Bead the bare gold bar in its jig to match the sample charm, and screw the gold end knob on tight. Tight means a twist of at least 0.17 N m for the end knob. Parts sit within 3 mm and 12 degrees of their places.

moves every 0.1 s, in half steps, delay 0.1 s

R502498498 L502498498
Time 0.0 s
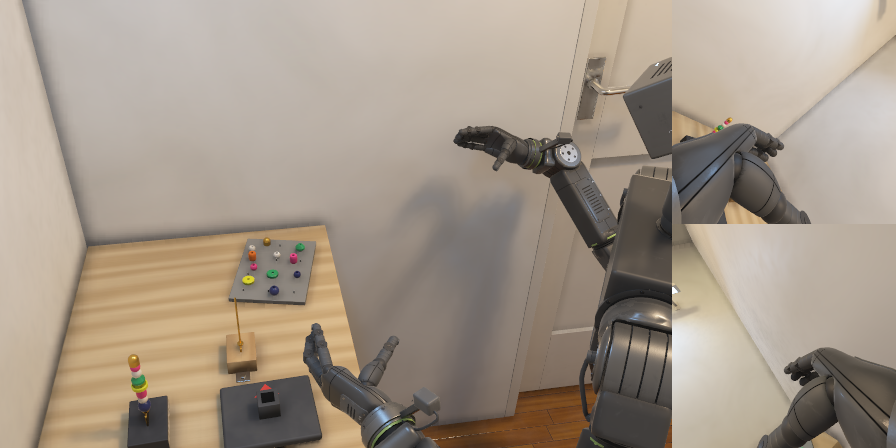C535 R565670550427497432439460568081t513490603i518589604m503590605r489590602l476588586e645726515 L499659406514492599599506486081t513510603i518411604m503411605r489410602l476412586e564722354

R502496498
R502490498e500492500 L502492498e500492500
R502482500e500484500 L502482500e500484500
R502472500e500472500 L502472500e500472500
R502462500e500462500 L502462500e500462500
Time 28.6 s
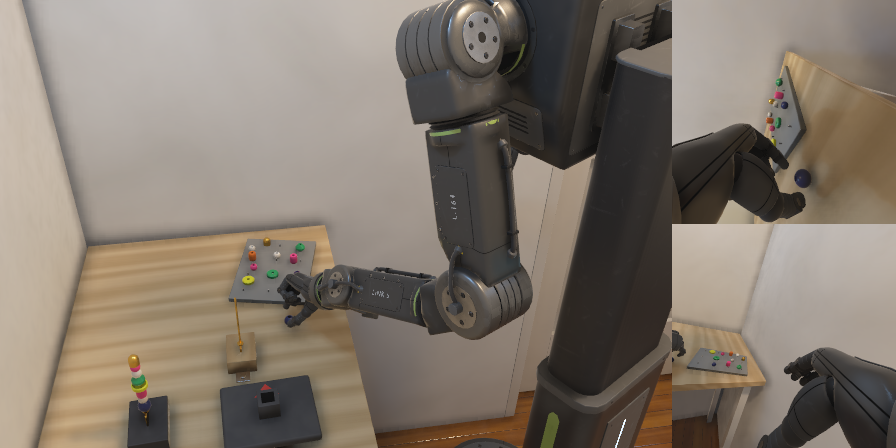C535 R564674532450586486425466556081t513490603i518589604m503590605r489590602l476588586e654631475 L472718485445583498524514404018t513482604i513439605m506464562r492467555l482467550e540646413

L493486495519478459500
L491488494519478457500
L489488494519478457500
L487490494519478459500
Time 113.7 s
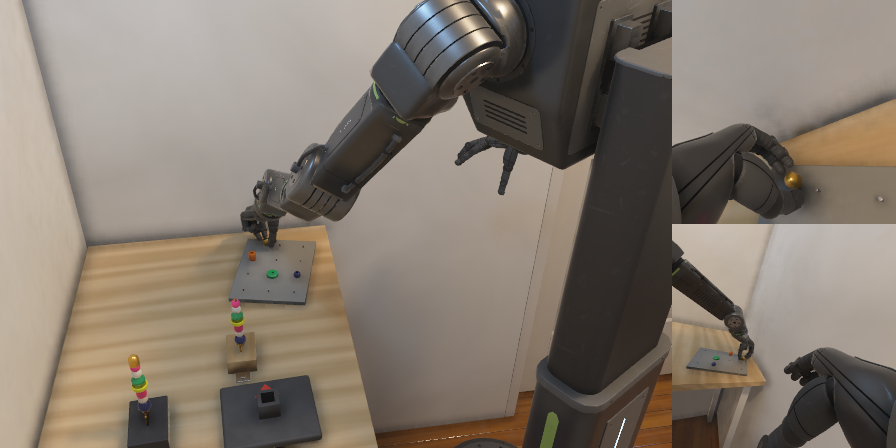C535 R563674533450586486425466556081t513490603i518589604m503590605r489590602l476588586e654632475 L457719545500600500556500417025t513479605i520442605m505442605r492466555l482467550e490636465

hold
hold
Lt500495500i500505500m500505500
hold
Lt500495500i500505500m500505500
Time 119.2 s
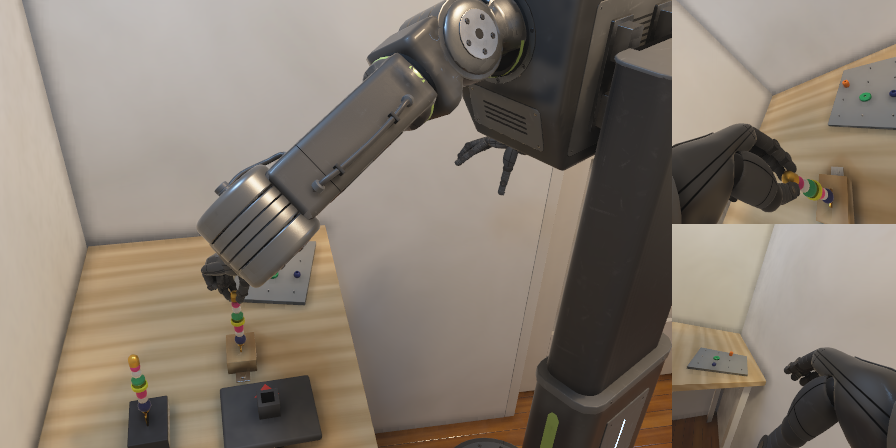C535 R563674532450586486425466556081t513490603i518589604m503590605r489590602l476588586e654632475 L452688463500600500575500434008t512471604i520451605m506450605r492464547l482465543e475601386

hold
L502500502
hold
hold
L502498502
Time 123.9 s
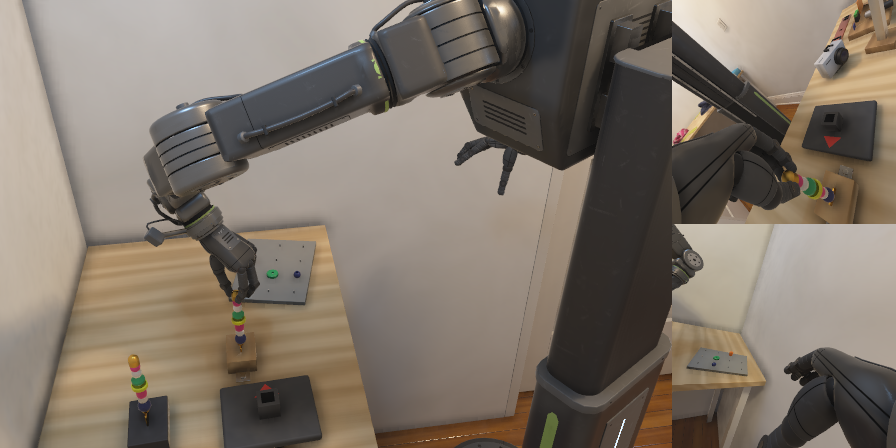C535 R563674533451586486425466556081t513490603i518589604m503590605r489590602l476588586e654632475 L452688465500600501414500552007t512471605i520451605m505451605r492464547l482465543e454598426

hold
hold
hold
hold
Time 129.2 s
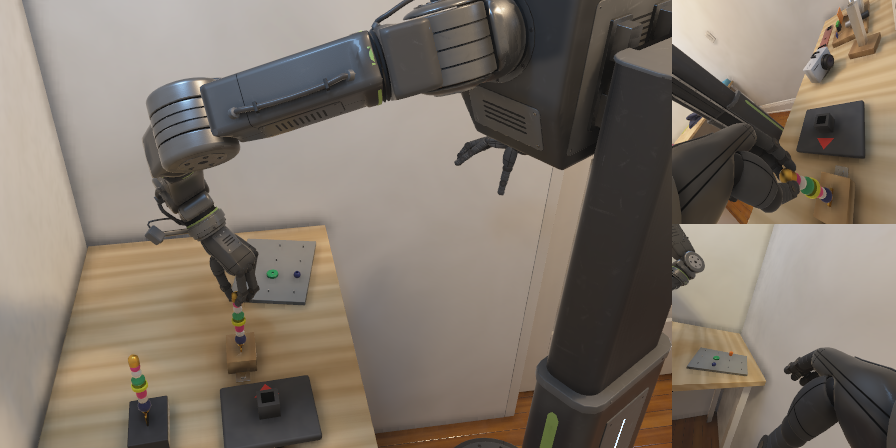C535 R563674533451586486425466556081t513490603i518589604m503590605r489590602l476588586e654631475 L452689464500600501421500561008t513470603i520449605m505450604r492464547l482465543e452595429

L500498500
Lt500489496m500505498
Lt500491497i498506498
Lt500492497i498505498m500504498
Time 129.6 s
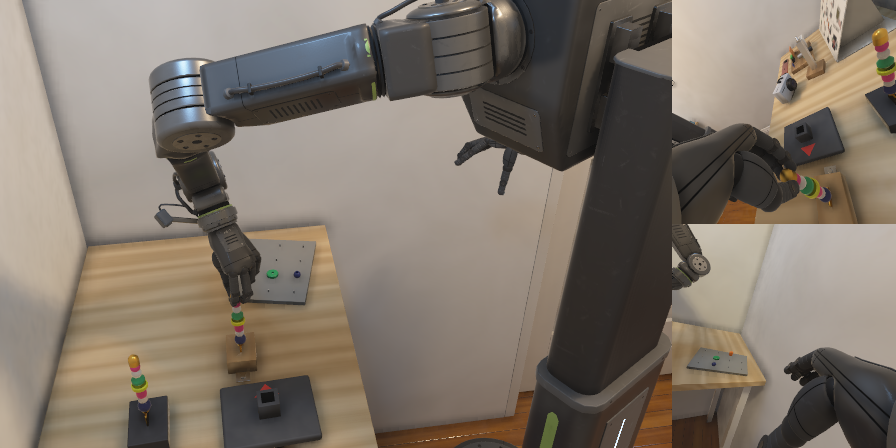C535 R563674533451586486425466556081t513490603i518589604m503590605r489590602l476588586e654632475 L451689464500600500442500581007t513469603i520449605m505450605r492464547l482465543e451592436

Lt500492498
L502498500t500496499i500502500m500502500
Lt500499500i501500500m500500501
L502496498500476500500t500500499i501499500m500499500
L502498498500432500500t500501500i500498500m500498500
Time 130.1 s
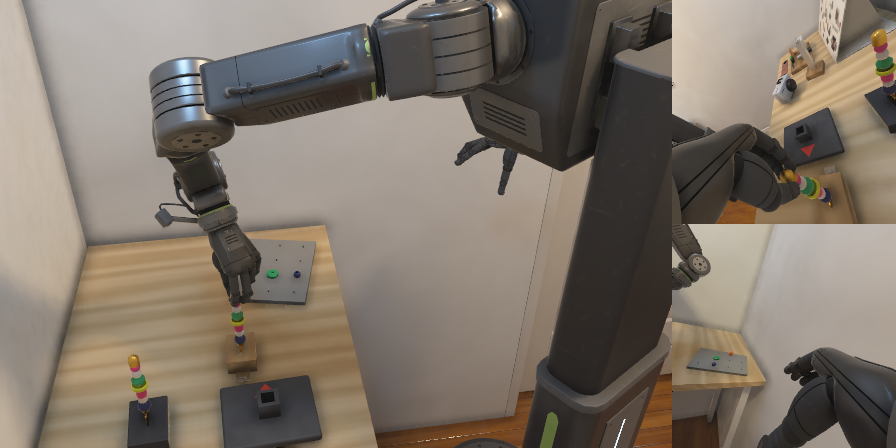C535 R563674533451586486425466556081t513490603i518589604m503590605r489590602l476588586e654632475 L451689464500600500442500581010t513471604i520448605m505449606r492464547l482465543e451592437

L501498496500388500500t500502500i500498500e504504454
L501498496500360500500t500502500i500497500m500497500
L499498496500348500500t500502500
L498498498502342500500t500503500m500498500r500500503l500501501
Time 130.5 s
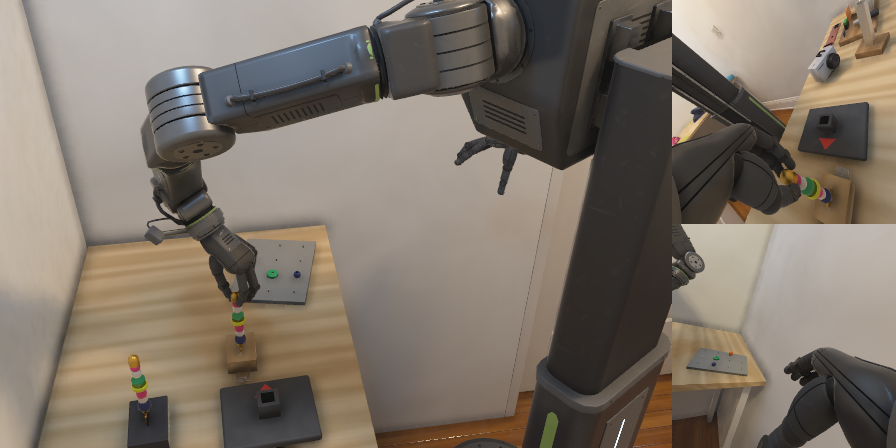C535 R563674533450586486425466556081t513490603i518589604m503590605r489590602l476588586e654632475 L452689464500600500408500540015t513473604i521446605m505446605r492464547l482465543e452593431

L498498498502340500500t500503500r500501503l500502505e515484401
L500496498502340500500t500503500i499499500m500499500r500502506l500501503
L501496496502340500500r500500503
L501496496502340498500r500500503l500500501
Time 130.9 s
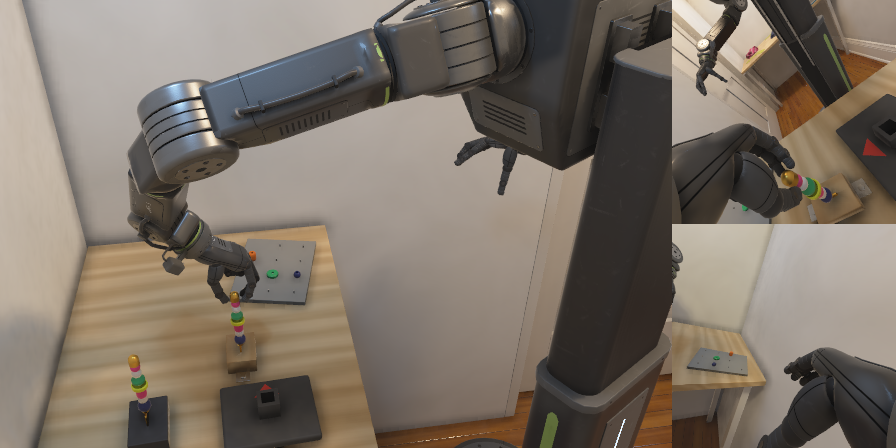C535 R563674532451586486425466556081t513490603i518589604m503590605r489590602l476588586e654632475 L451689464499600500408499460019t513476604i520444605m505444605r492466552l482467547e454591417

L503496496502340498500r500501502
L503496494500340500500r500501503
L503496496500340500500t500501501l500500501
L504494499502342500500l501501503
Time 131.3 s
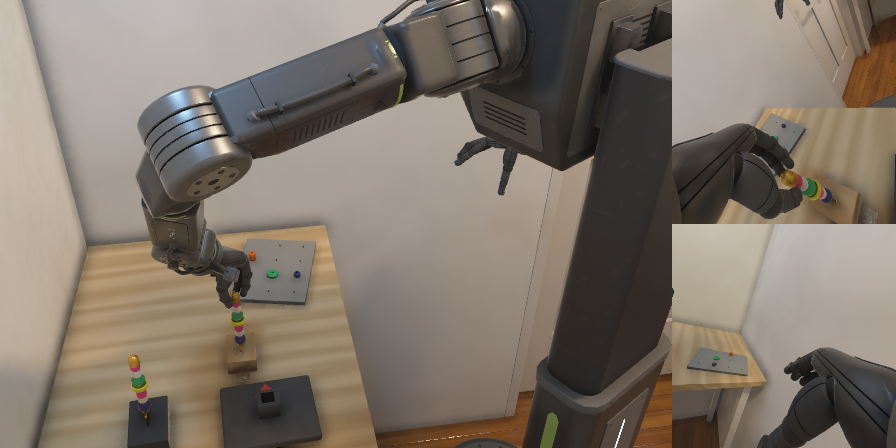C535 R563674532451586486425466556081t513490603i518589604m503590605r489590602l476588586e654632475 L451689464500600499468499405020t513477604i520444605m505444605r492466555l481467547e458587403

L504494499504364501500
L504494499502408500500
hold
L502498498
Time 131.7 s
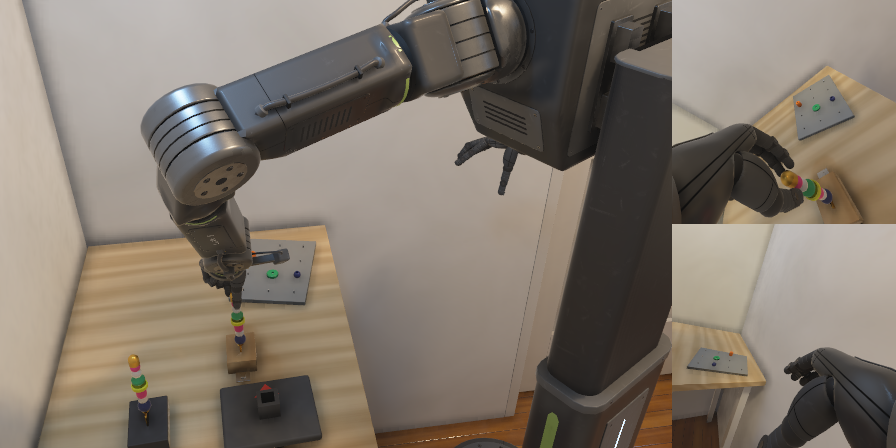C535 R563674532450586486425466556081t513490603i518589604m503590605r489590602l476588586e654632475 L452689464500600500530500404021t512478605i520444605m505444605r492466556l482468550e461585398

hold
hold
hold
Lt500494500i500504500m500505500
L502500500
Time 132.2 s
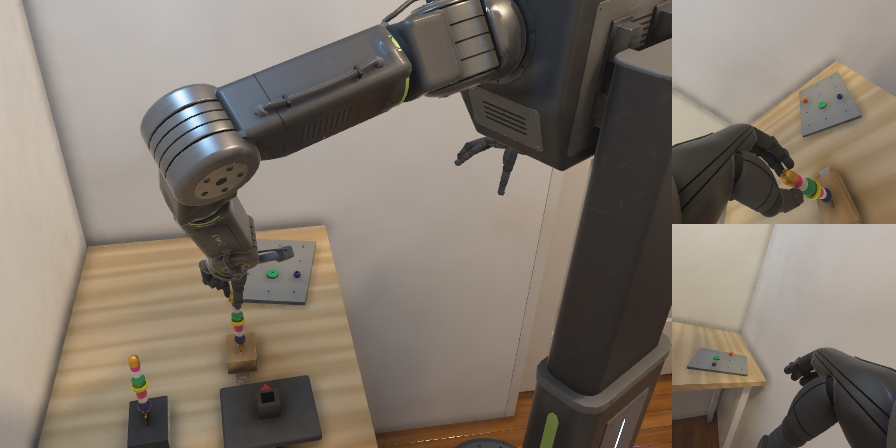C535 R563674532451586486425466556081t513490603i518589604m503590605r489590602l476588586e654632475 L452689463500600500538500407021t512478605i520444605m505444605r492466556l482468550e461585398

Li500505500
Lt501492497i500503499m500504498r500500499l500499499
Lt501486495i499506498m500506497r500500497l500500498
hold
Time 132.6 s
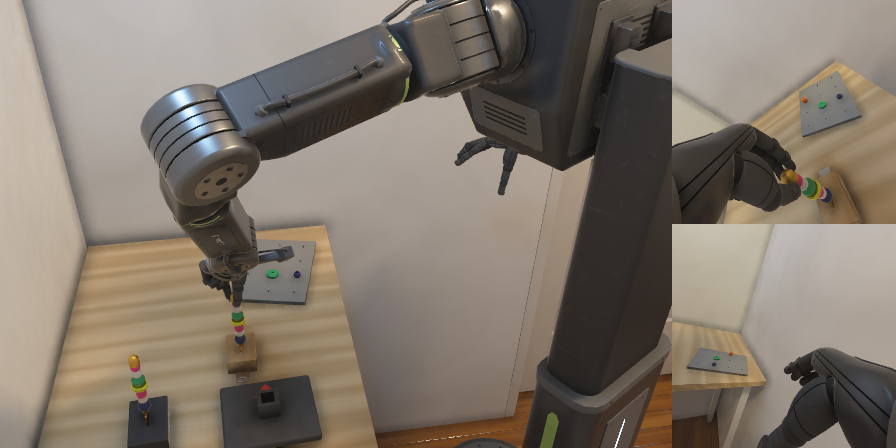C535 R563674532451586486425466556081t513490603i518589604m503590605r489590602l476588586e654632475 L452689463500600500537500407010t513471604i520448605m505449605r492466555l482467550e461585398

L502500502500514502500t501486496i499508498m500506498r500500497l501500498
L502498502500546502500t501490497i499506498m500504498l501499498
L502498502500578500500t501491497m500504499r500500498
L500500500500608500500t501493498i499504499m500502499r500500498l500500498
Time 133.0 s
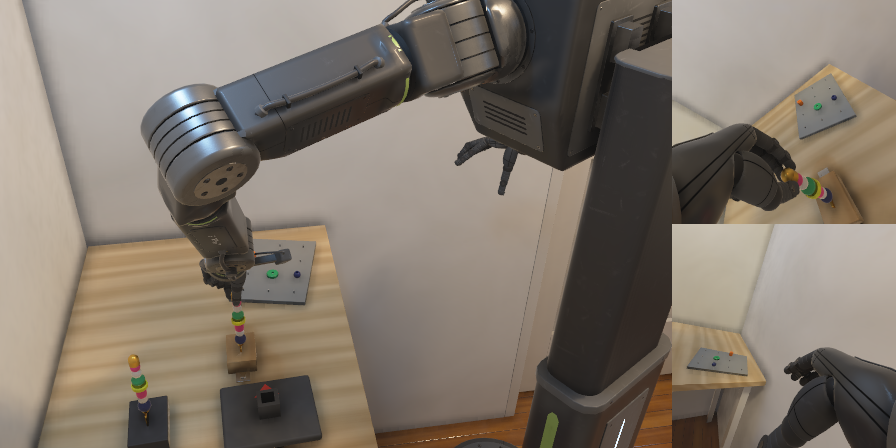C535 R563674532450586486425466556081t513490603i518589604m503590605r489590602l476588586e654632475 L452689464500600500527500404008t513470604i520448605m505451604r492466552l483467547e461585398

L500500498498628500500t501494498r500500498l500500498e495524517
L500500498500644500500t500494498m500502499r500500498
L500500498498652500500r500499498l500500498
L500500498498656500500t499495499m500501500l500499499e476542573
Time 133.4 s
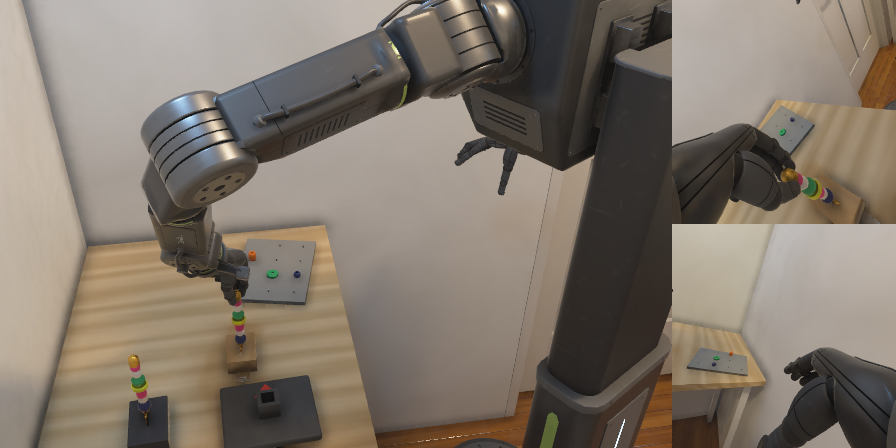C535 R563674532451586486425466556081t513490603i518589604m503590605r489590602l476588586e654632475 L452689464499600501462500408009t514470604i520447605m505450604r492466549l482467545e460587400

L500500498498658500500
L500498500498660500500r499499499
L500498500498660500500t499495499i500503499r499499500
L500498502498660500500t499497499i500502499m501500500e481528598
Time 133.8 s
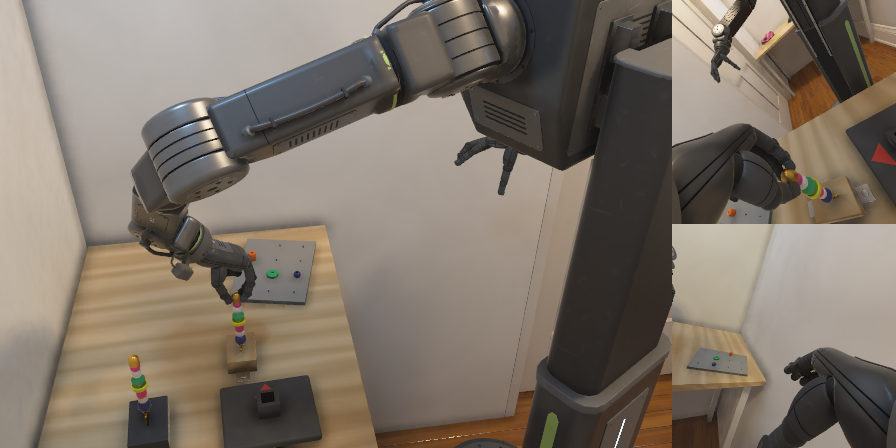C535 R563674532451586486425466556081t513490603i518589604m503590605r489590602l476588586e654632475 L452689464500600501406500465009t513471605i520448605m505450605r492465548l482466544e456594411

L500500502498658500500t499498499r500500502l500500501e481510602
L501500504498658502500t499499499i500501499m500499500r500501502l500501502e480486606
L499498504498658502500i500501500r500501503l500501502e480470606
L500496502498632502500t500495499i500503500m500501500
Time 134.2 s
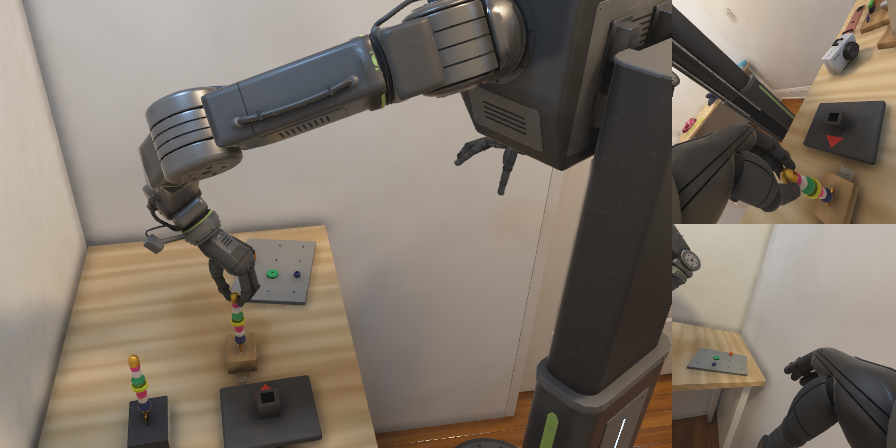C535 R563674533451586486425466556081t513490603i518589604m503590605r489590602l476588586e654632475 L452690464500600501411500546010t512472604i520448605m505449605r491465550l482466545e453596426

L500496500498586502500t501491498i499506499m500504499r500499500
L500496498498544502500t502485495i498509497m500506497r500499498l501499499
Lt501489496i499507498m499504498l501499498
Lt501492497i499506498m500502499r500500498
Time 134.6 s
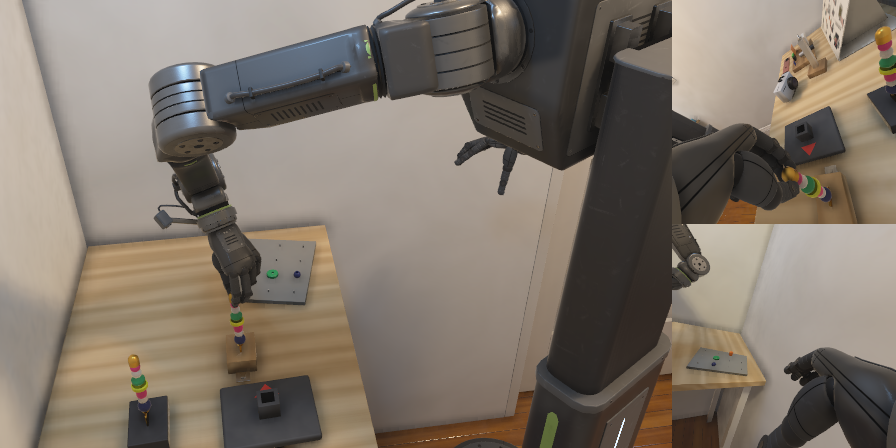C535 R563674533451586486425466556081t513490603i518589604m503590605r489590602l476588586e654632475 L451689464500600500441500581007t512469604i520448605m505452604r492465550l482466546e451593435

Lt501495499i499505499m500500501r500499498l500500498
Lt501497500i499504499l500500499
L502498500t501498500m500499501r500500501l500500501
Lt500499499i500503499l500500501
L502498500t500499500i500501500r500501500
L502496498500490500500t500500499i500499500r500500499l500500499
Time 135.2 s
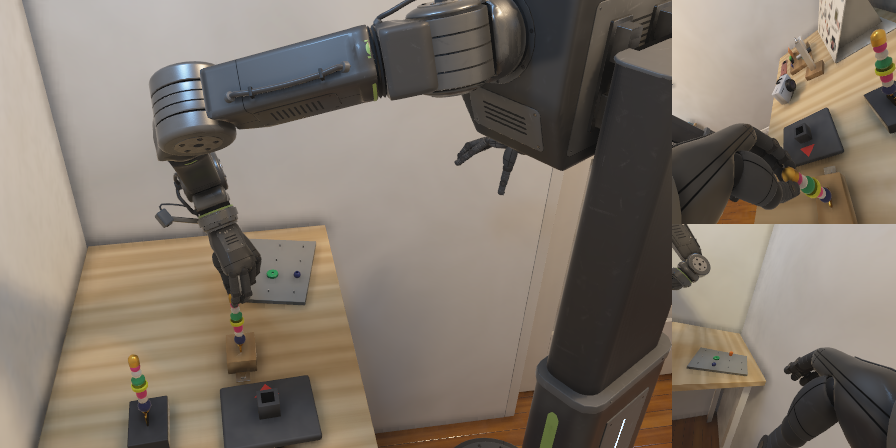C535 R563674533451586486425466556081t513490603i518589604m503590605r489590602l476588586e654632475 L451689464500600500442500582009t512470605i520447606m505451605r492465549l482466545e451593436

L502496498500450500500t500501500i500499500m500499500e500498486
L500498498500404500500t500502500i500498500m500498500
L500498498500368500500t500503500i500497500m500497500
L499498496500350500500t500505500i500496500m500495500r500500501l500500501e506498428
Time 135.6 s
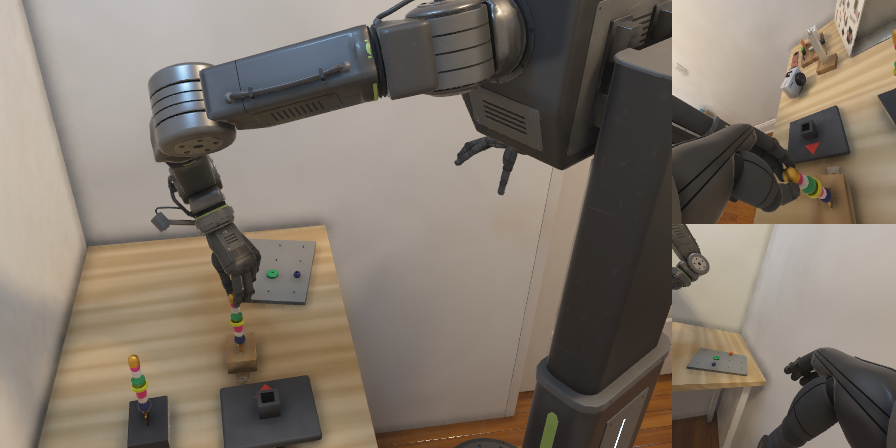C535 R563674533451586486425466556081t513490603i518589604m503590605r489590602l476588586e654631475 L452689464500600500434500575011t512471604i520446606m505451605r492465548l482466544e452593434

L501498496500344500500i500499500m500495500r500501504l501501503
L498498498502342500500t500503500l500501502
L500498498502340500500r500500502
L500496498502340500500r500500502l501501502
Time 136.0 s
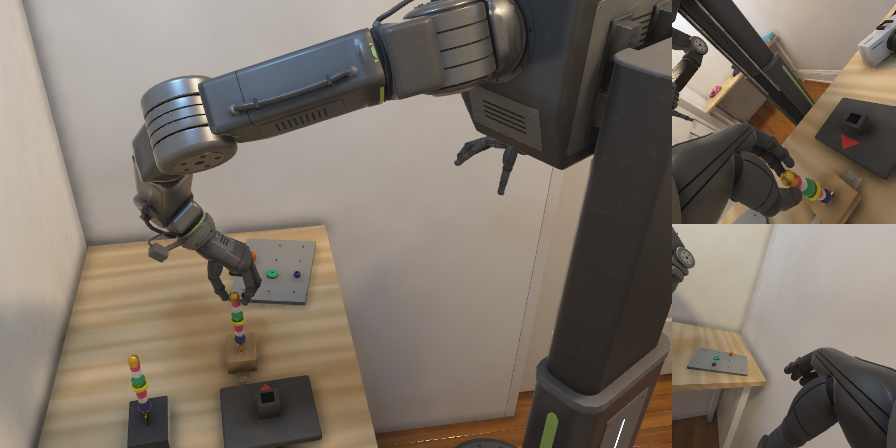C535 R563674532451586486425466556081t513490603i518589604m503590605r489590602l476588586e654631475 L452689464500600499400500499020t512476604i520443606m505445605r492466552l482467546e453592423

L501496496502340498500i500501499e527468399
L501496496502340498500r500500502l501501502
L501496494502338500500r500500502
L503496494500338500500l500500501
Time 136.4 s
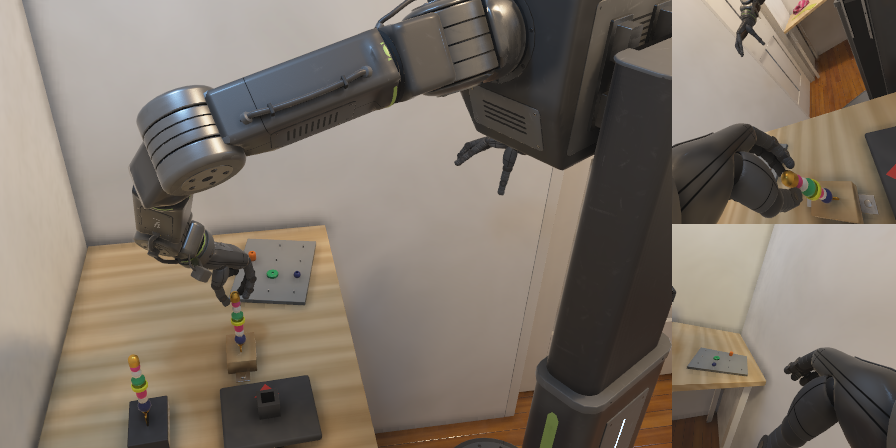C535 R563674532451586486425466556081t513490603i518589604m503590605r489590602l476588586e654631475 L451689464500600500433500425020t512477604i520444605m505444605r492466554l483468548e457589408

L503496496502338500500
L504496499502350500500
L505496497502390500500l500499501
hold
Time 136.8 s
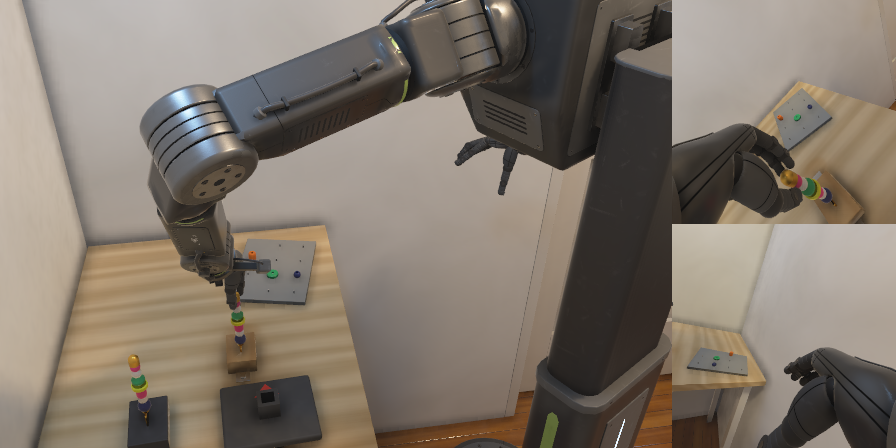C535 R563674532451586486425466556081t513490603i518589604m503590605r489590602l476588586e654631475 L451689464500600500511500401020t512477604i520444605m505444605r492466555l482468549e460585399

L503496496
hold
hold
hold
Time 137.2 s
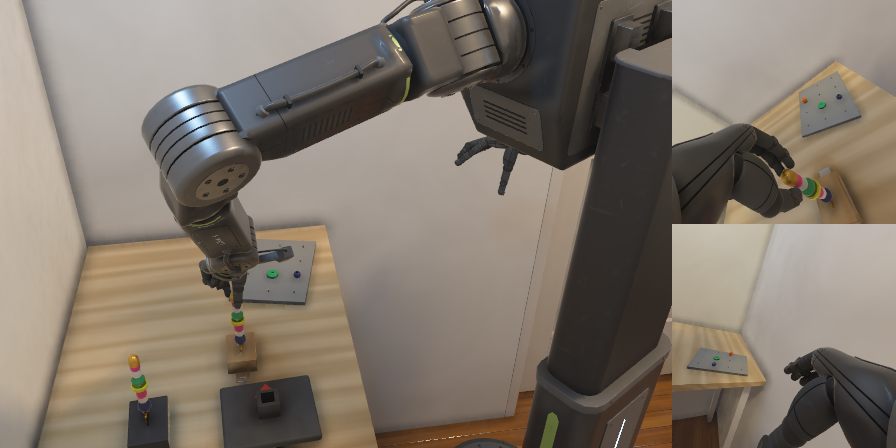C535 R563674532451586486425466556081t513490603i518589604m503590605r489590602l476588586e654631475 L452689463500600500537500407020t512477604i520444605m505444605r492466555l482467550e461585398

Lt500497500i500502500m500503500
Lt500496500i500504500m500505500
L502500502t500496500
Lt501500500i499500500m501500500
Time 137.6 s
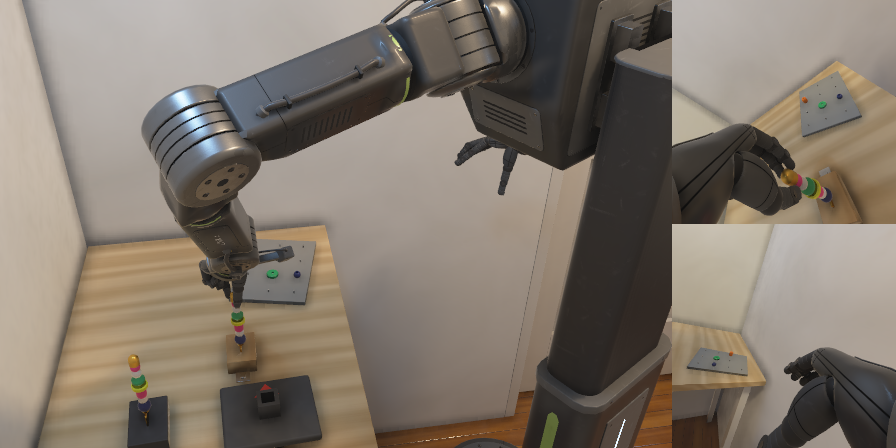C535 R563674532451586486425466556081t513490603i518589604m503590605r489590602l476588586e654631475 L452689463500600500538500407014t512474604i520447605m505448605r492466555l482467550e461585398

Lt501489497i499504499m500505498r500500499l500500499
Lt500499500i500502500m500501500r500501500l500500501
Lt501493498i500503499m499504499l500501500
Lt502483493i499508497m499508496r500500498l500500498
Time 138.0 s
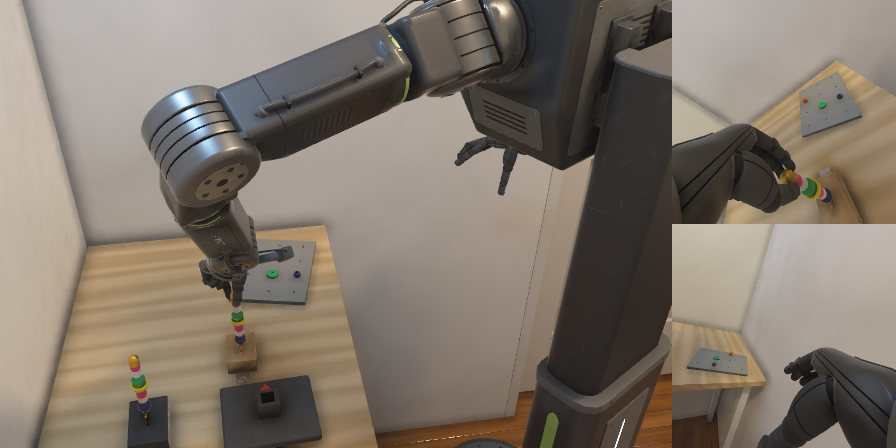C535 R563674532451586486425466556081t513490603i518589604m503590605r489590602l476588586e654631475 L452689463500600500538500407010t513471604i520448605m505449605r492466555l482467550e461585398

Lt503476489i498511496m499511495l501500498
Lt502479491m500510495r500500497l501500498
L502500500500506500500t502481492r500500498l501500498
L502500500500534500500t502482493r500500498
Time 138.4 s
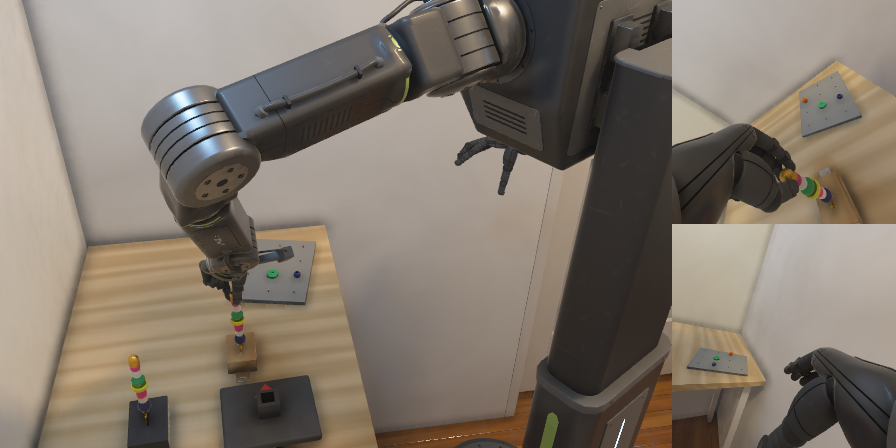C535 R563674532451586486425466556081t513490603i518589604m503590605r489590602l476588586e654631475 L452689463500600500537500407006t513469603i520449605m505451604r492466552l483467548e461585398

L502500500500566500500t502484494i498509497m500508497r500500498l500500498
L500498500500596502500t501487495i499507498m500506498r500500498l500500498
L500500500500620502500t499489496i499506498m500504498r500500498
L498500500500638500500t498492497i499505499m500503499r500499498l500499498
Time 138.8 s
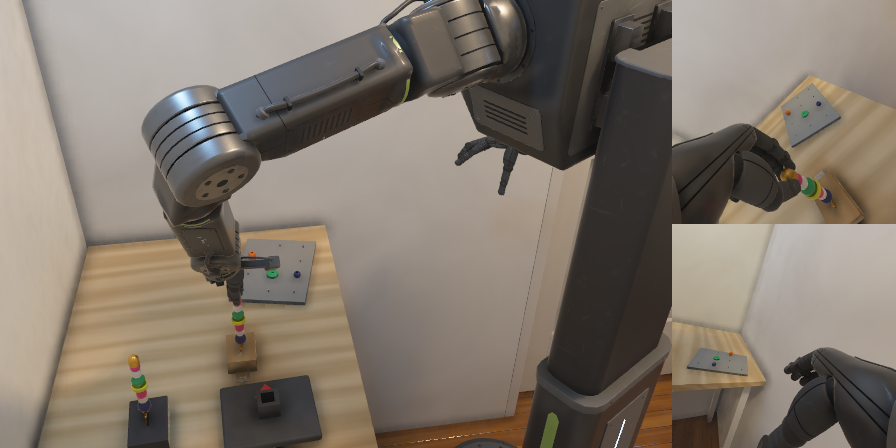C535 R563674532450586486425466556081t513490603i518589604m503590605r489590602l476588586e654631475 L452689464500600500505500400007t515469604i520448605m505451604r492466550l483467545e461585398

L498500500500650500500t497494498i499504499m500502499
L500500500498656500500i499505498
L500500500498658500500r499499499l500499499
L500500500498658500500t498492497
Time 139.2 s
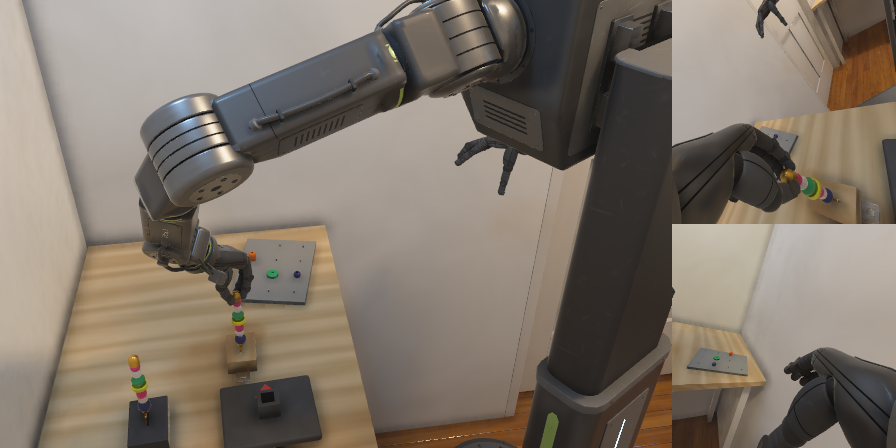C535 R563674532451586486425466556081t513490603i518589604m503590605r489590602l476588586e654631475 L452689464499600501434500425008t514470604i519448605m505451604r492465548l482466543e458589404

L498498500498658500500t499489496i499506498m500504498
L500498502498658500500t499487495i499507498m500506498r500499499l500499500
L499498504498658502500t500485494i499508497m500507497e481520600
L501500504498660502500t500484494i499509497e480498604
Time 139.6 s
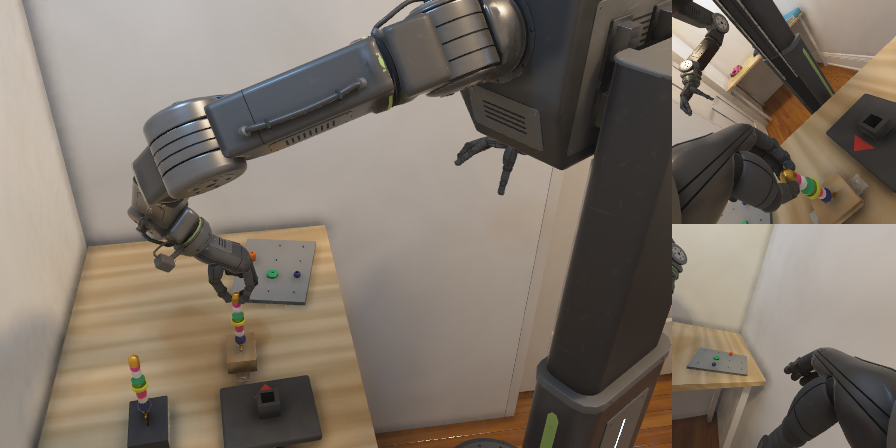C535 R563674532451586486425466556081t513490603i518589604m503590605r489590602l476588586e654631475 L452689464500600501400500498007t513470603i519449605m505451604r491464547l482465543e455596417

L501498504498660502500t500485494e480478606
L500498502498646502500e483466599
L500498502498604502500t499486495i499507498m499506498
L498498500498560502500
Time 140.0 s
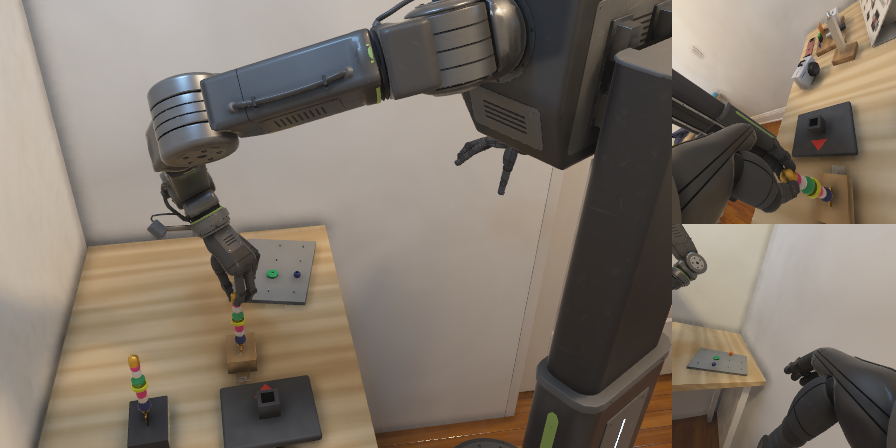C535 R563674533451586486425466556081t513490603i518589604m503590605r489590602l476588586e654631475 L452689464500600501429499570007t513470603i520449604m506451604r492464547l482465543e452594431

Lt499488496m500505498
Lt499490496i498506498
Lt499491497i499505498m500504498
Lt499492498i499504499m500503499
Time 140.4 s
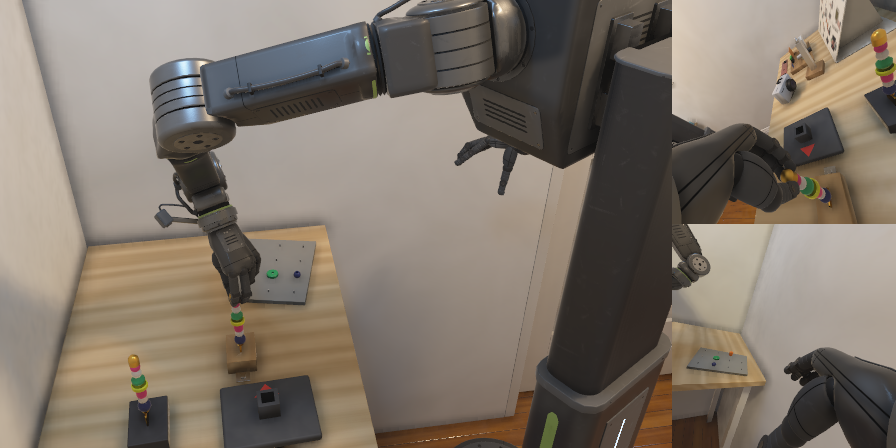C535 R563674533451586486425466556081t513490603i518589604m503590605r489590602l476588586e654631475 L451689464500600500442500582008t513470604i520449605m505451605r492464547l482465543e451592436

Lt499495498i500503499m500502499
L502498500500500500500t500499500i500501500m500501500
L502496500500486500500t500501500i500499500m500499500
L502496498500446500500t500501500
L502498498500400500500t500501500i500498500m500498500e500502462
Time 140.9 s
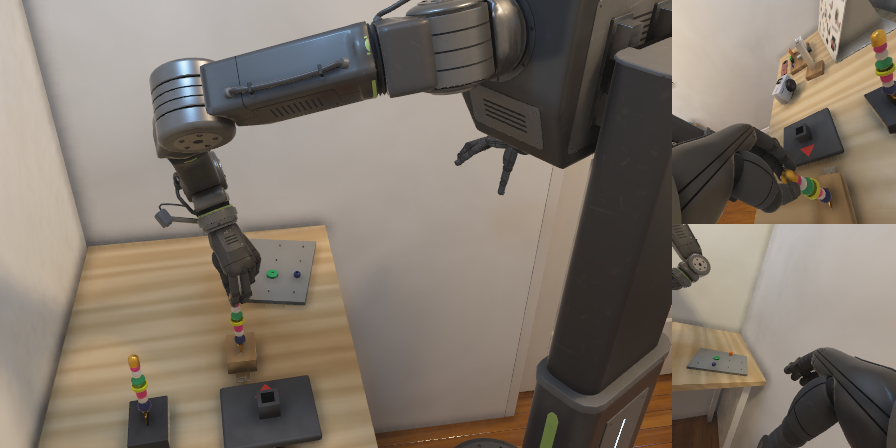C535 R563674533451586486425466556081t513490603i518589604m503590605r489590602l476588586e654631475 L451689464500600500442500581010t513472604i520448605m505450605r492464547l482465543e451592436

L501498496500366500500t500502500i500497500m500497500
L500498498500350500500t500502500m500497500
L500498498502344500500i500499500e508490414
L501498496502342500500t500502500m500497500r500500501l500500502
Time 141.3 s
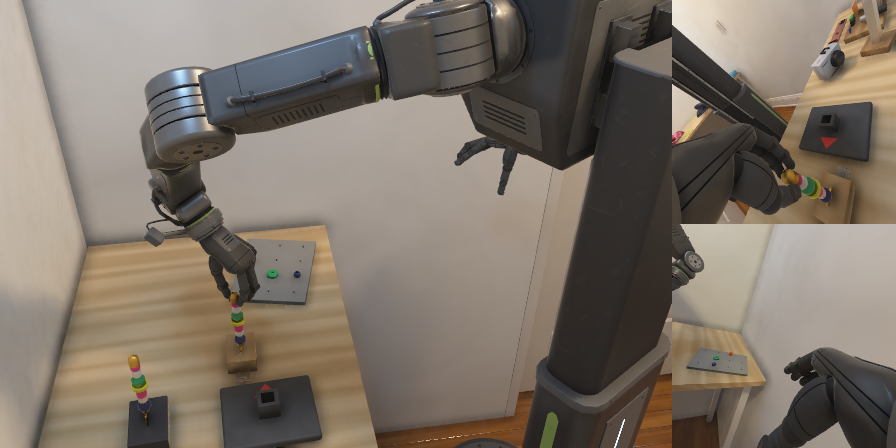C535 R563674533451586486425466556081t513490603i518589604m503590605r489590602l476588586e654632475 L451689464500600500407500537015t513474604i520445605m505447605r492464547l482465543e452593429

L501498496502340500500t500502500r500502505l500502504
L501496496502340498500t500502500i500499500r500501504l501503504
L501496496502338498500t500502500r500502504l501501504
L501496496502338498500r500502503l500500502
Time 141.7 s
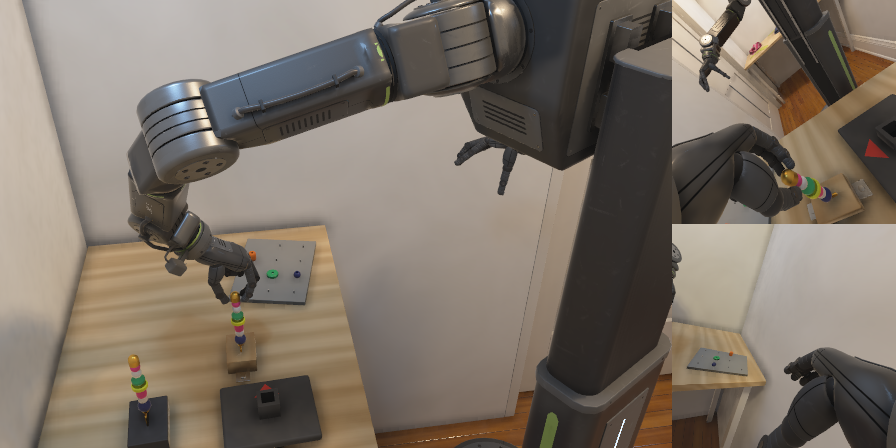C535 R563674533451586486425466556081t513490603i518589604m503590605r489590602l476588586e654632475 L452689464499600500410499457019t513476604i520445605m505444605r492466551l482467546e454590415

L503496496502340500500r500501503l500500502
L503496496500340500500
L504496499502340500500
L504496499502354500500r500499501l500500501
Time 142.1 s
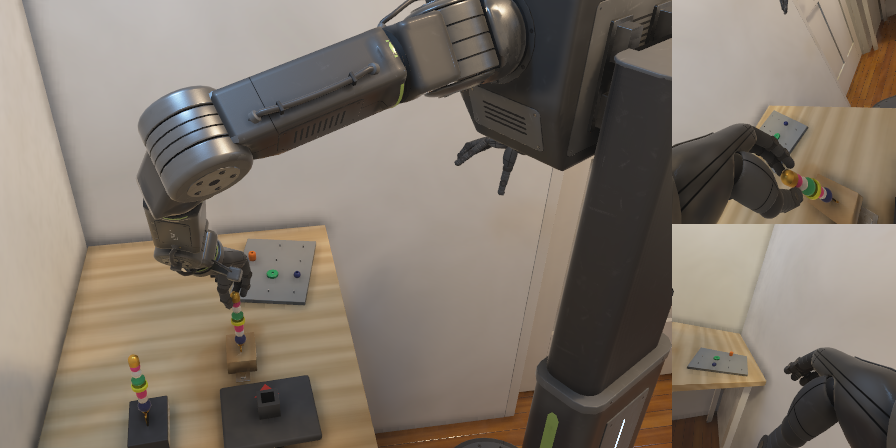C535 R563674532451586486425466556081t513490603i518589604m503590605r489590602l476588586e654632475 L451689464500600499472499404021t513477604i520444605m505444605r492467554l482467549e459586402

L505494497502394500500
hold
hold
hold
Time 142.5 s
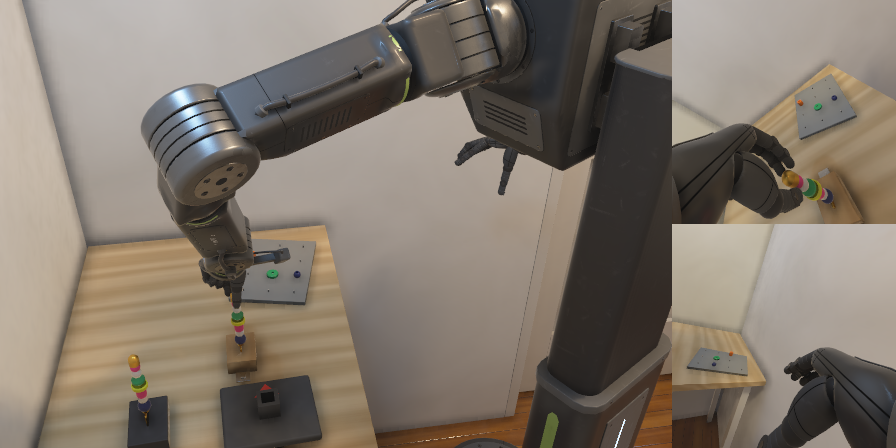C535 R563674532450586486425466556081t513490603i518589604m503590605r489590602l476588586e654632475 L451689463500600500534500406021t513477604i520444605m505444605r492466555l482467550e461585398

hold
hold
Lt500497500i500503500m500503500
L502500502t500496500m500504500
Lt500496500i500504500m500504500
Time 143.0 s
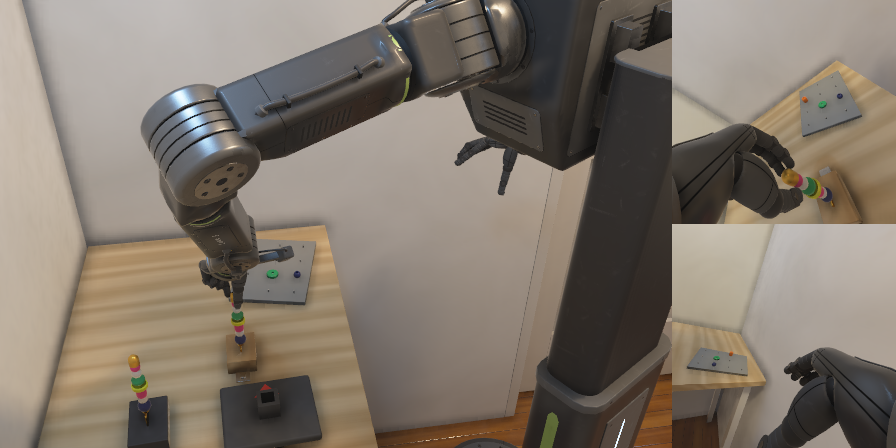C535 R563674532451586486425466556081t513490603i518589604m503590605r489590602l476588586e654632475 L452689463500600500538500407020t513477604i520444605m505444605r492466555l482467550e461585398

Lt500499500i499500500m500501500
L502500500t501487496i499506499m500506498r500500499l501500499
Lt500498500i500502500m500501500r500500501l501500500
Lt501491497i499505499m500505498r500500499l500500499
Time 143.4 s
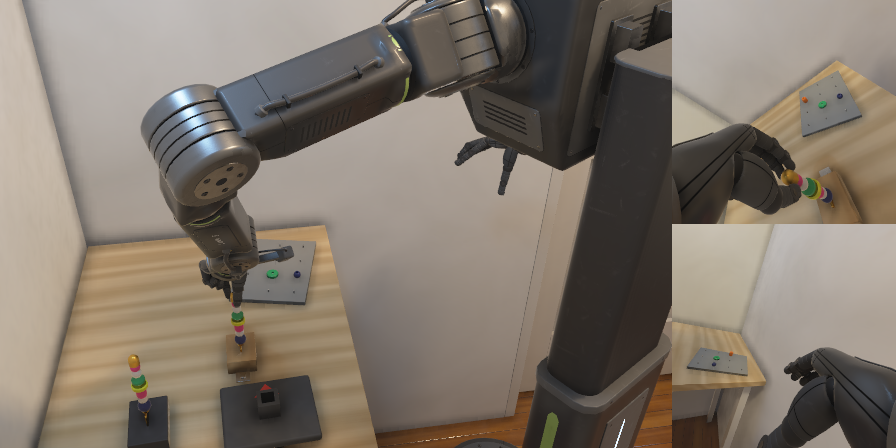C535 R563674532451586486425466556081t513490603i518589604m503590605r489590602l476588586e654632475 L452689463500600500538500407011t513472604i520448605m505449605r492466555l482467550e461585398

Lt502479491i498511496m499510495r500500498l500500498
Lt503473486i498513494m499513493
Lt502477489i498512495m499510495r500500498l501500498
L502500500500508500500t502479491r500500498l501500498
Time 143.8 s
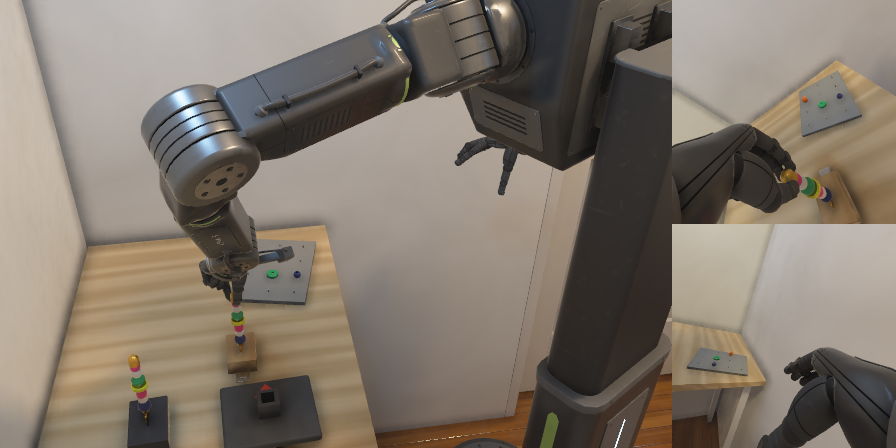C535 R563674532451586486425466556081t513490603i518589604m503590605r489590602l476588586e654632475 L452689463500600500538500407006t513469603i520449605m505451604r492466553l482467548e461585398

L502498502500536500500t501482492m500509496r500500498
L502498502500564500500t501483493i498511496m501508497r500500498l500500498
L500498500500590500500t501486495i499509497m501506498r500500498l500500498
L500500500500614500500t500488496i499508498m500505498r500500498e496516513
